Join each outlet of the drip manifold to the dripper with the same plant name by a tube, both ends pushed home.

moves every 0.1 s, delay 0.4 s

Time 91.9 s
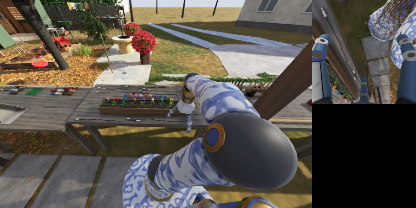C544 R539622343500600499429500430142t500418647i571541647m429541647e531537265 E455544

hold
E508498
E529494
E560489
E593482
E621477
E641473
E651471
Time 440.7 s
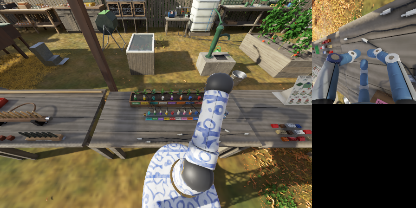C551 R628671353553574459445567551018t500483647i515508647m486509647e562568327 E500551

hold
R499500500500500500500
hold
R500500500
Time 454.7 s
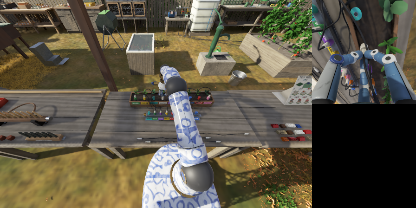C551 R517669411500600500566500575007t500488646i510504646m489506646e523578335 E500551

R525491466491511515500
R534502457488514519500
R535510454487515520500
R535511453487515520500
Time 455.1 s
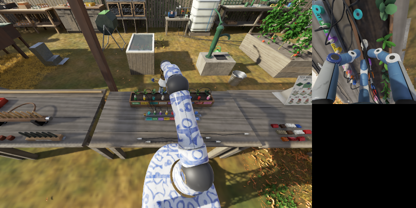C551 R518659411499600499567501574019t500483647i515509646m485509647e524574333 E500551

R535509452487514519500
R536506451488514517500
R536504451489515514500
R535503449491515512500
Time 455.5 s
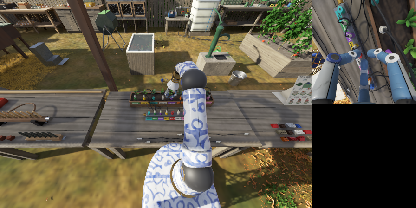C551 R529659394473596487576529559018t500483646i514509647m486509647e539564328 E500551

R534504450493514510500
R534509451494514508500
R534515452496514506500
R531521454498513504500
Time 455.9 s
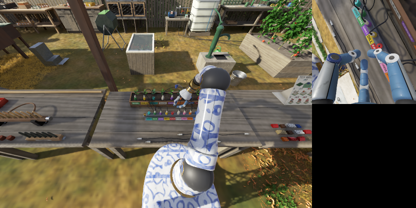C551 R543661373448583482576555535017t500483646i514509647m486509647e555560322 E500551

R529527456498512503500
R525533459498510503500
R519536465499509503500
R507533479
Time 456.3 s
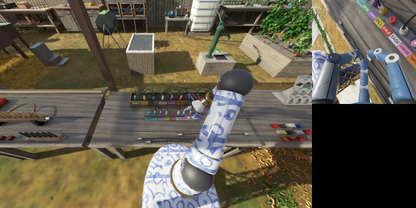C551 R555663355435575487573566516017t500483646i514509647m486509647e567557315 E500551

R497526493e507516510
R495515500
hold
hold
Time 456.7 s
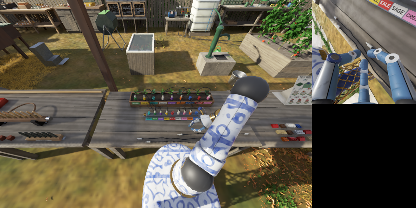C551 R567678335429571499571571501017t500483646i514509647m486509647e580562312 E500551

hold
hold
hold
R493506500
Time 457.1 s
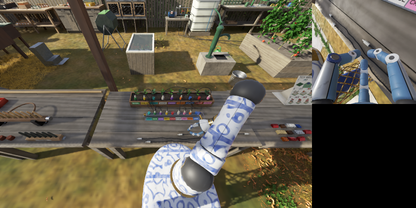C551 R566685333429570499570571501017t500483646i514509647m486509647e582567315 E500551

R484514499500499500500
R476520499500498500500
R473524499500498500500
R474525499500498500500
R479524499500498500500
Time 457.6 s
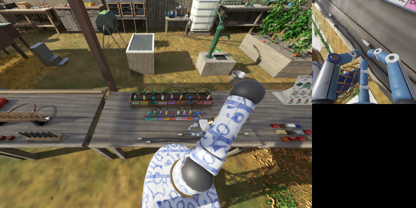C551 R565686334429571499571571501017t500483646i514509647m486509647e581567315 E500551

R487521500
R494517500
R498511500
R500507500
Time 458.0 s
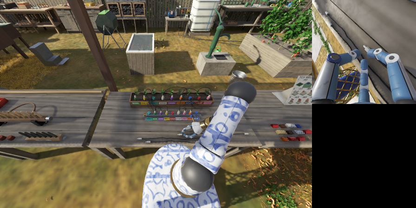C551 R554696333429570497570571503017t500483646i514509647m486509647e581573320 E500551

Rm499503501
hold
R498503500i500505502m499506502
Ri500506502m499507502
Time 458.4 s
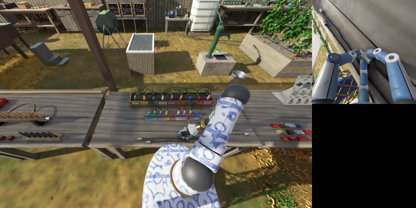C551 R551703333429570496570571504016t500483646i514506646m486506646e582579323 E500551

Rt500488500i488497497m511498497
Rt500470501i479492487m521492487
Rt500470501m520493487
Rt500475499i482496488m518496488
Rt500488499i482499490m518499490
Ri482500491
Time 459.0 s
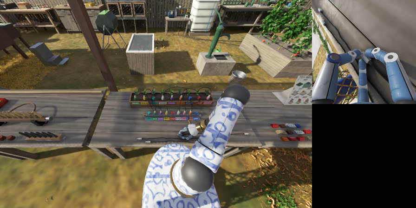C551 R551703333429571496570571504015t500481646i513503645m487503645e583579323 E500551

hold
hold
hold
hold
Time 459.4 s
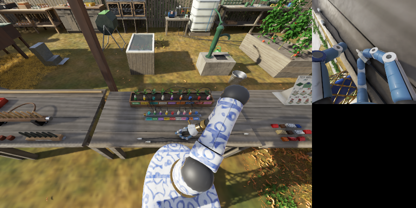C551 R550704333429570496570571504033t500451647i512499643m488499643e583580323 E500551

Ri479495485m521496486
Rm522495484
Ri478495485
Ri479498487m521498486
Rm521499488
hold
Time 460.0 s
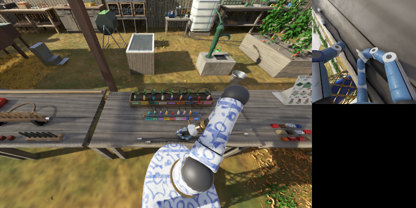C551 R551704333429570496570571503035t500448647i512499643m488499643e583580323 E500551

hold
hold
hold
R500484500
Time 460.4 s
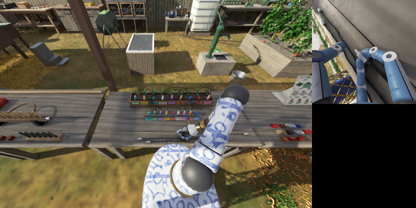C551 R551704333429570496570571503035t500448647i512497641m489496641e583580323 E500551

R501466501501500498500
R505453506504496491500
R511446513507492484500
R514445519510490478500
R516447521511489475500
R517452521511488475500
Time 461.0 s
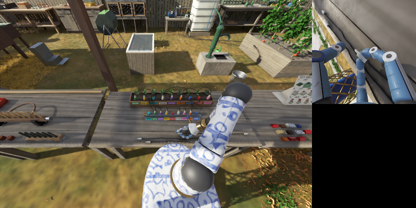C551 R551697333430571497571570504035t500448647i512497641m489496641e580573321 E500551

R518458522511487475500
R518471523512486476500
R518484523513485477500
R520493523514485477500
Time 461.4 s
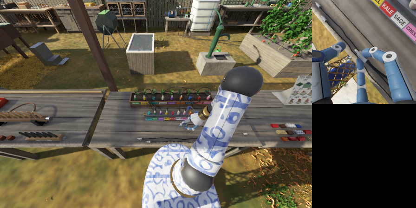C551 R557675340455589500587544523035t500448647i512497641m489496641e561548307 E500551

R520498523514485477500
R520500522514485478500
R520502522515485479500
R522505522516485479500
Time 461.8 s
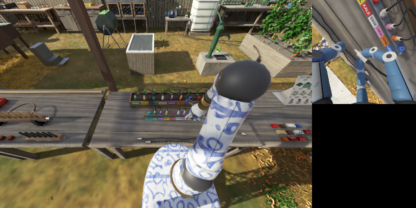C551 R566662350488599512589506545035t500448647i512497641m489496641e549539296 E500551

R523510522516485479500
R524516523516485479500
R524522524517485480500
R523531525517486482500
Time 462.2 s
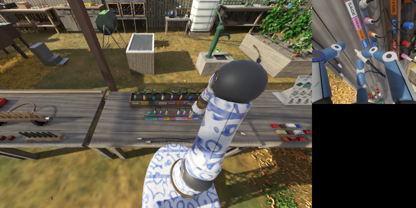C551 R576661360514594533572468561035t500448647i512497641m489496641e546538295 E500551

R521538524515488485500
R514537518510493491500
R507531509
R503518503
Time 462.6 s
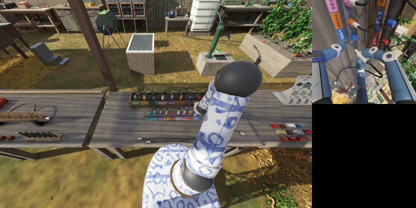C551 R586667371529576558544435563035t500448647i512497641m489496641e554545305 E500551

hold
R500502499
hold
hold
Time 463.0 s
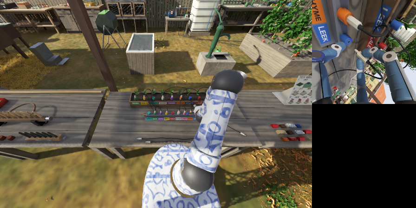C551 R592681380531562572527422556035t500448647i512497641m489496641e563562321 E500551

hold
hold
hold
R499502499
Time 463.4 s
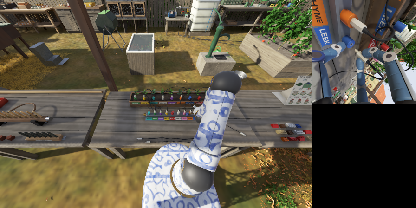C551 R592682380532562572527422556035t500448647i512497641m489496641e564563322 E500551

R497504499501500499500
R495505499
R496505499
R498505499
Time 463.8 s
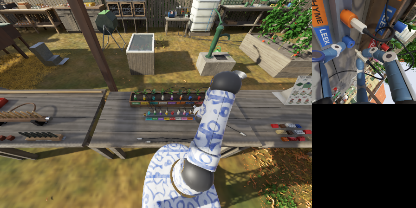C551 R592682380532562572527422556035t500448647i512497641m489496641e564563322 E500551

R500505500
R502504501
R503504502
R502504501
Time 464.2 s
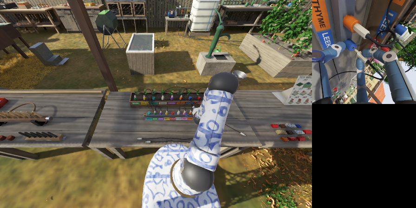C551 R591684380532561572526421555035t500448647i512497641m489496641e563565324 E500551

R499504499
R498505498
R499506499
R499507499500499500500
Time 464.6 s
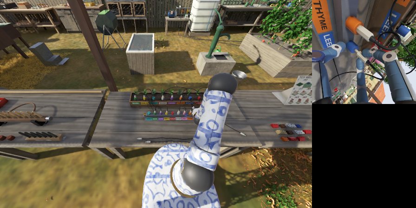C551 R591686380532561572526421555035t500448647i512497641m489496641e564567325 E500551

R499507499
R500504500
R500501501
hold
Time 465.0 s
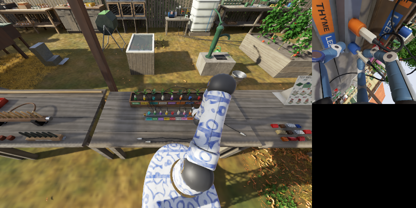C551 R591688380532561572526421555035t500448647i512499642m489498641e564569326 E500551

hold
hold
hold
hold
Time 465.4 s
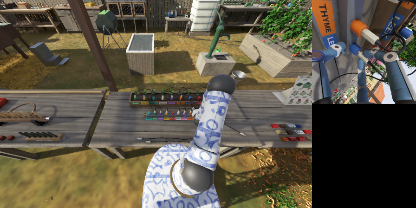C551 R591688379532561573526421555035t500448647i512500642m489499641e565569327 E500551

R500502501499501501500t500506500i504510505m495511506
R500501501496502502500t500511500
R500500501489503506500t500512500
R500497501483506511500t500512500
R499493499476509515500t500512500m499501500
